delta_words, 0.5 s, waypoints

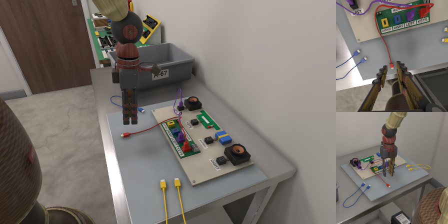R -128 406 533, -8 100 -2, 18 -1 -98, 29. Camera 507, 0 59 81, 100 0 0

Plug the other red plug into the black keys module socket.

R left 8 down 59 tipaway 1 cw 1
